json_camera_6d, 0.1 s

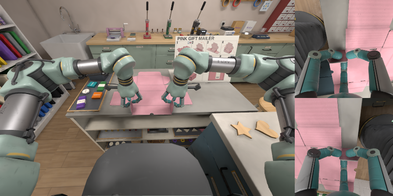R 134 24 527, -1 63 78, -49 68 -55, 13, tips 0 -15 132, 12 7 133, -12 7 133. L -88 25 526, 0 63 78, -50 -67 54, 12, tips 0 15 133, 12 -7 133, -12 -6 133. Base. Head 0 45. Camera 1293, 0 -70 -71
{"right": {"position": [0.134, 0.024, 0.527], "rotation": [0.870, 0.387, -0.306, -0.493, 0.675, -0.549], "gripper": 0.013, "thumb": [0.000, -0.015, 0.132], "index": [0.012, 0.007, 0.133], "middle": [-0.012, 0.007, 0.133]}, "left": {"position": [-0.088, 0.025, 0.526], "rotation": [-0.864, 0.393, -0.314, -0.503, -0.672, 0.543], "gripper": 0.012, "thumb": [0.000, 0.015, 0.133], "index": [0.012, -0.007, 0.133], "middle": [-0.012, -0.006, 0.133]}, "base": [0.000, 0.000, 0.000], "head": [-0.001, 0.785]}

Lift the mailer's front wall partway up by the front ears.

{"right": {"position": [0.131, 0.024, 0.527], "rotation": [0.869, 0.387, -0.307, -0.494, 0.672, -0.552], "gripper": 0.004, "thumb": [0.000, -0.011, 0.132], "index": [0.008, 0.004, 0.133], "middle": [-0.008, 0.004, 0.133]}, "left": {"position": [-0.085, 0.025, 0.526], "rotation": [-0.864, 0.392, -0.317, -0.504, -0.670, 0.546], "gripper": 0.004, "thumb": [0.000, 0.011, 0.132], "index": [0.007, -0.004, 0.133], "middle": [-0.007, -0.004, 0.133]}, "base": [0.000, 0.000, 0.000], "head": [-0.001, 0.785]}
